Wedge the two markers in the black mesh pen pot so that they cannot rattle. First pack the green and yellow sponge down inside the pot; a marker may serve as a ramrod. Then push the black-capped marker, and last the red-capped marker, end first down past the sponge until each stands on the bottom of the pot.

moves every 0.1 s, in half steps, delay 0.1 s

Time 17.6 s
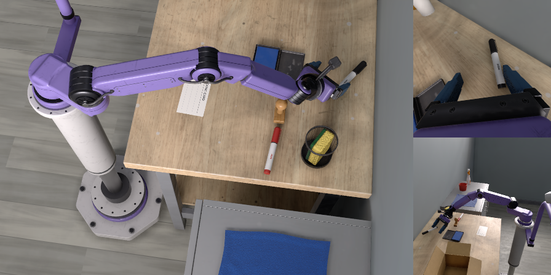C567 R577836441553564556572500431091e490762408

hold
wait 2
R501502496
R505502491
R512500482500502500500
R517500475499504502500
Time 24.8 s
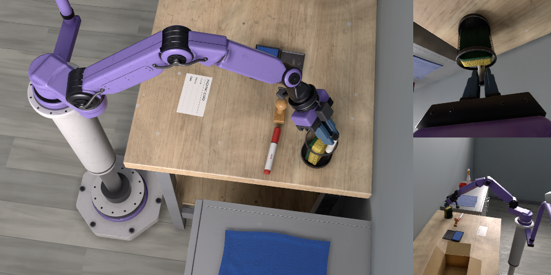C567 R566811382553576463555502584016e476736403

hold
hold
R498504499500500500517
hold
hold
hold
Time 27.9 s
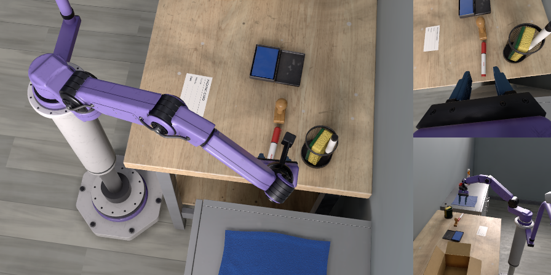C567 R528814368511572569598502482050e470747364

R488516490533514491500
R493510492522510492500
R497506495512506494500
R497504497507504498500
hold
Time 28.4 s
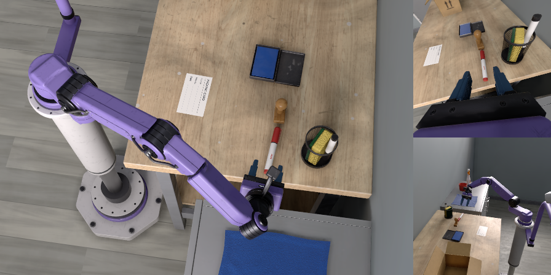C567 R526816366522556580596500473050e467752358

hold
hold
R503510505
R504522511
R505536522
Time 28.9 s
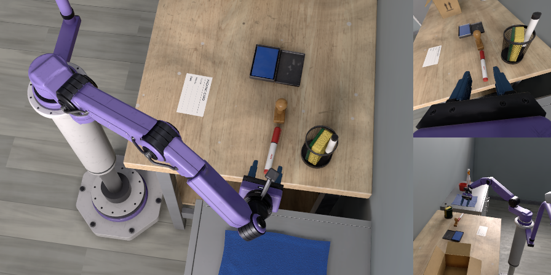C567 R527820368523556580596500473050e468753358

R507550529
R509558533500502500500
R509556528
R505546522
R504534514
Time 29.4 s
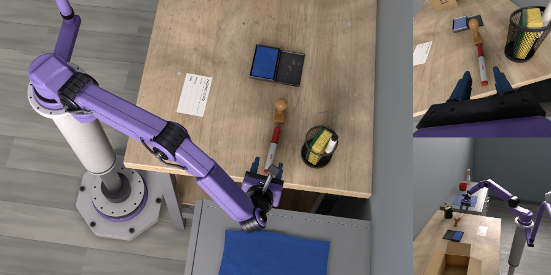C567 R529833375523556580596500472050e473759360

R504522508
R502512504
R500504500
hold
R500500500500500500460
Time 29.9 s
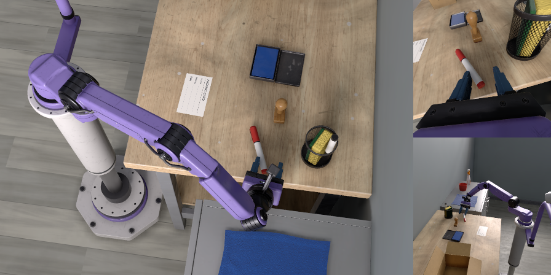C567 R529836376523556580596500472050e474761361

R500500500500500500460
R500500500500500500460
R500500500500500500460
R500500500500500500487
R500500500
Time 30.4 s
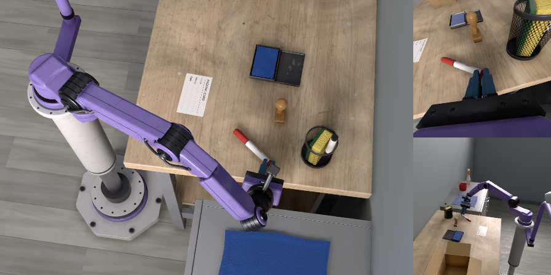C567 R529836376523556580596500472005e474761361

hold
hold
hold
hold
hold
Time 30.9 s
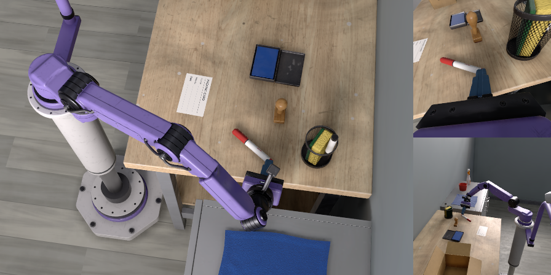C567 R529836376523556580596500472000e474761360

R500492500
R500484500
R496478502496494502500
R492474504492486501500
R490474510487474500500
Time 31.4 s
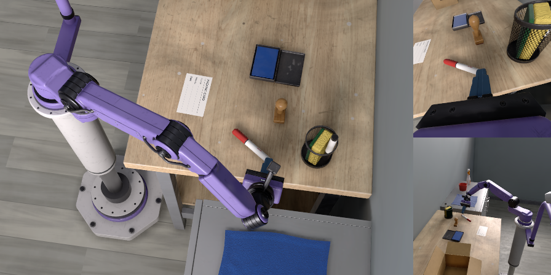C567 R528831376519558579597500477000e473757362

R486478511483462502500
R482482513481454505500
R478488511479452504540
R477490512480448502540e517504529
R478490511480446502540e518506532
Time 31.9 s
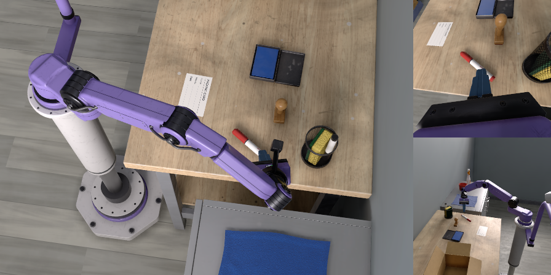C567 R523827380485572568598502520000e478756370

R480490509480446502540
R480490512483446502540
R481490511484446500532
R481490511484444500500
R482492509486444502500
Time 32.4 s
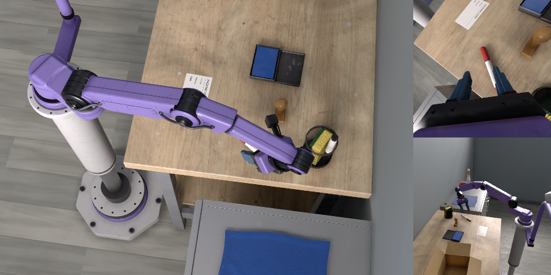C567 R517824383454582535571511569050e483755381

R482492509487444503500
R482492509489442501500
R484492510489440501500
R485492509490442502500
R488492508490442502500
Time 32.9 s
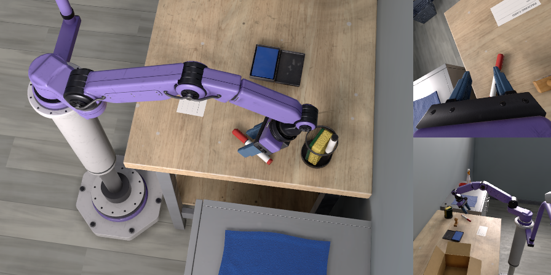C567 R513822385443582500528520594050e484749394

R488492508490440502500
R488494511492440504500e483478543
R491494511492440507500
R491494511492440507500
R493494512492440507500
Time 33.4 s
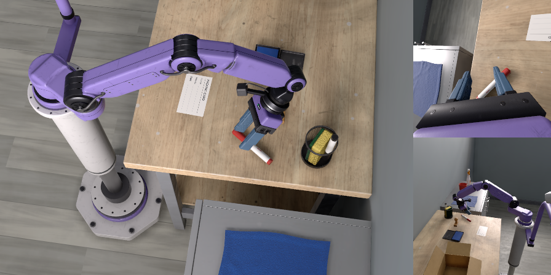C567 R510820388451578461471527592050e479742406

R493494512492440507500
R493494512492440507500
R493496512492440509500
R493496515492440509500
R495494516492438509500
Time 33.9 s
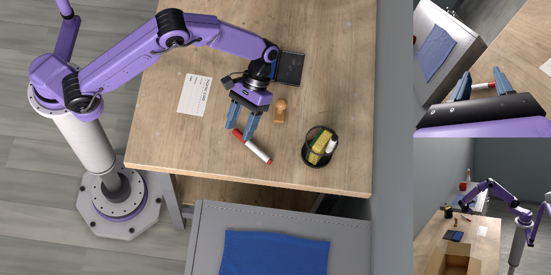C567 R508818392481571432420529553050e471734416

R495496516491438511500
R495496516490440512500
R495496516490440512500e460482514
R493496518491440511500
R492496519490440512500
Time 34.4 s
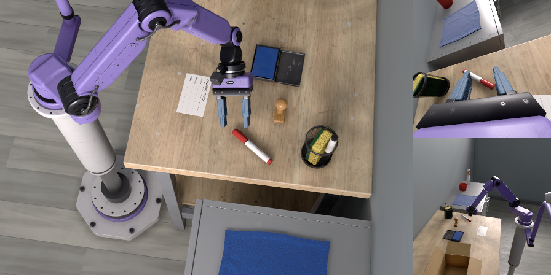C567 R507817396513565425402522502050e461728421

R492496519487440513500
R493498518488442511500
R493498518488446511500
R493498518488450511500
R493498518490456510500
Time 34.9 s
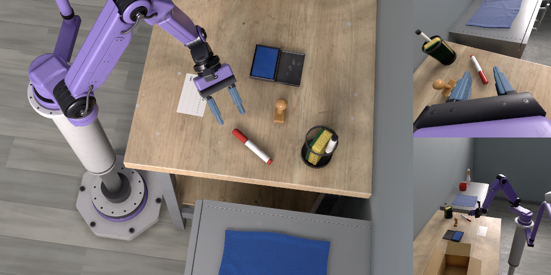C567 R505817402545560434415507448050e452723422

R494498513492464507500
R494500511493472505500
R497500507495482503500
R499500504497488503500
hold
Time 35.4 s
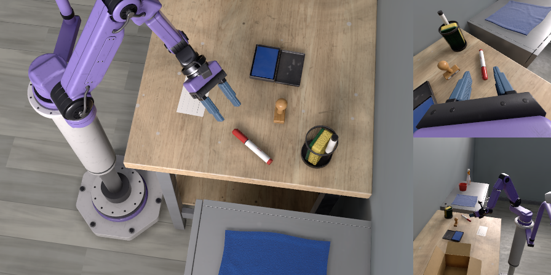C567 R504816404558559443430500429050e448721421

R500500500
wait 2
R504508495
R508520491
R515538484
R520552478498500499500
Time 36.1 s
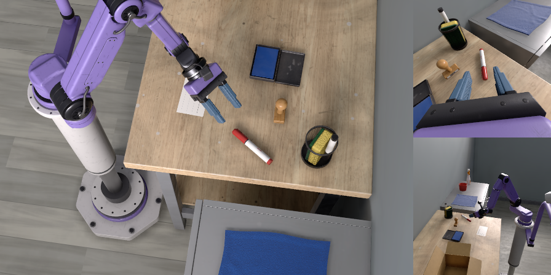C567 R505820403558559443430500429050e452725422

R523558475
R523556478
R517546483e525540494
R510534490
R504520495
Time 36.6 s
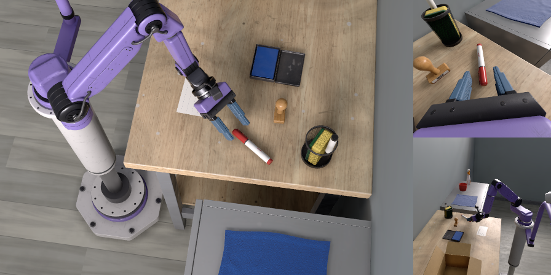C567 R511835397558558443430500429050e461737421

R503510497
hold
hold
R499500502500500500460
R499500502500500500460
R500500500500500500460
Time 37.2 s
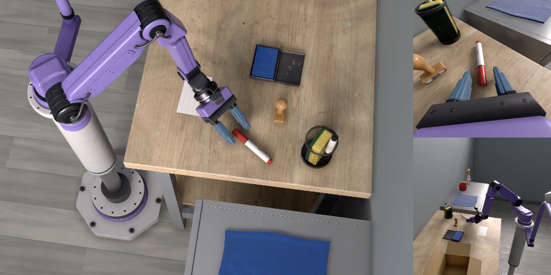C567 R511836397558558443430500429039e462738421

hold
R500500500500500500476
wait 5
R503494500503506497500
R507488501508512491500
R514478501514522486500
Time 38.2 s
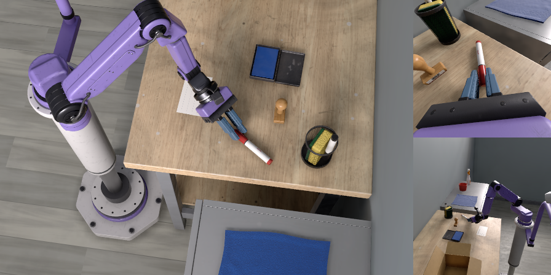C567 R511835397557558442428502431019e462737421

R518470499519530479500
R523462500524538473500
R527458501527542470500
R529456503529544470500
R527456501529544470500
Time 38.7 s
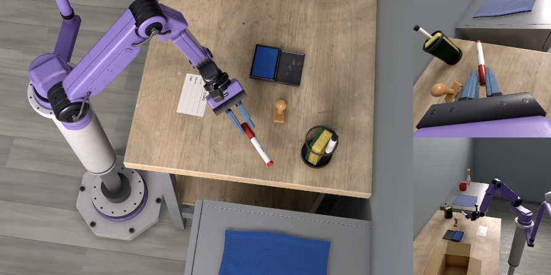C567 R518826397550559436414533462019e460732419

R527456504529544470500
R527456504531544468500
R527458504532542470500
R527458504532542470500
R529458503532542470500
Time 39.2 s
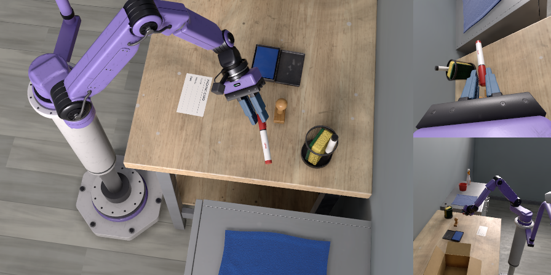C567 R525813398541565436423562513019e459727416

R530456504532540470500
R531458507534540471500
R531458507535540472500
R529458505535538472500
R529458505535538472500
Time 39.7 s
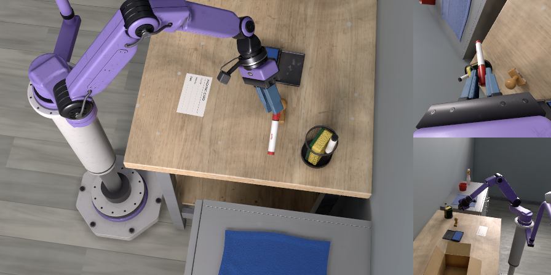C567 R534801399536574443457567560019e458724413

R531456507535538472500
R532456508535538472500
R532458508537536473500
R532458508539534475500e497500482
R532456508540532473500
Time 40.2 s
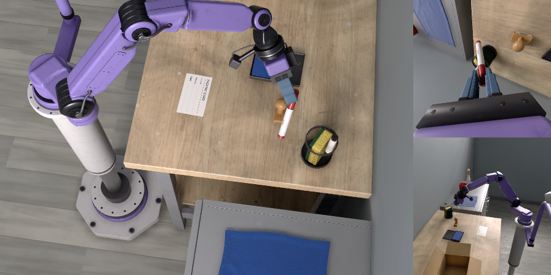C567 R542790401539582457500546589019e457723409

R531458507539532475500
R529460508536530478500
R528462510533526478500
R523470506528520481500
R517478504521514486500
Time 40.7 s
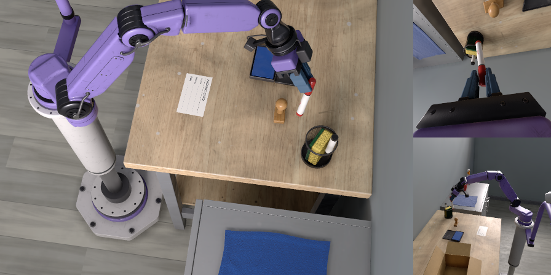C567 R550778403548584474533510594019e457722406

R512484502515510491500
R506490502508506496500
hold
hold
hold
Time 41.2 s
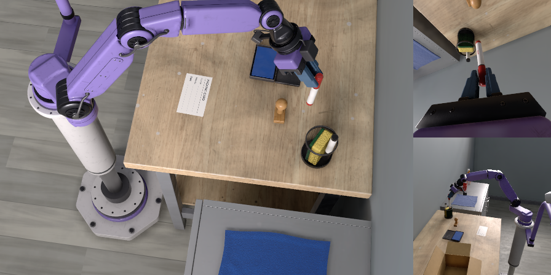C567 R553775404551583479539499592019e457722405

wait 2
R503506487
R504512473500500497500
R508520452
R511526439500500497500
R511530439501500496500
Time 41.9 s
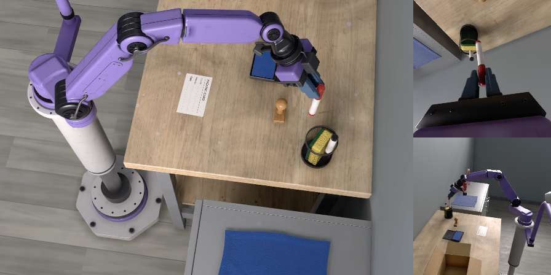C567 R554780394553582479540499592019e458723401

R508532455
R504534473
R502536488
R501540498
R500548503
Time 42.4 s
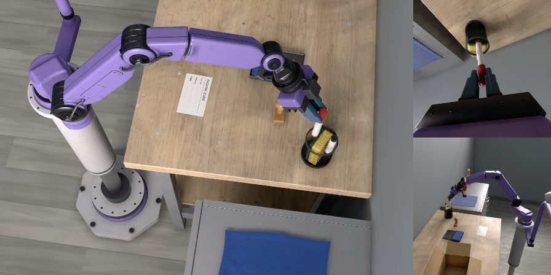C567 R555790387554582479539498592019e459726398

R500556503e511522499
R500560503
R503562503
R502562504
R505546507
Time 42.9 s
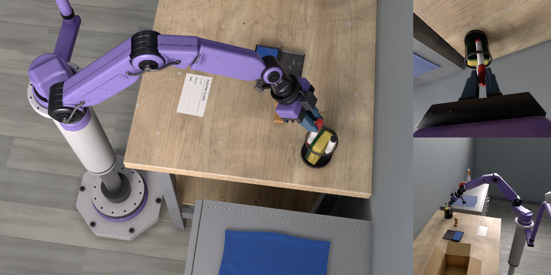C567 R556805388554582479539498592019e463732398

R507532508
R511518512
R514510511
R512506507
R509506505
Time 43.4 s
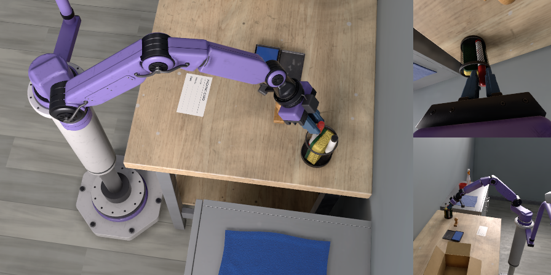C567 R559811391554582479539498592019e467735399

hold
R502504501
hold
hold
R500504500500500500517
hold
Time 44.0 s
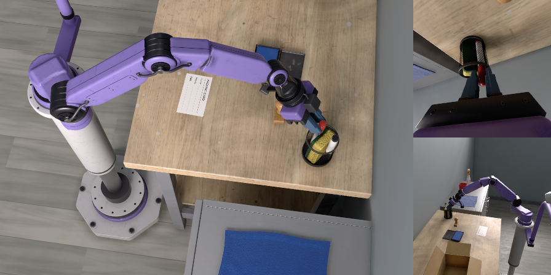C567 R559811391554581479539498592019e468736399

hold
hold
hold
hold
R500494500
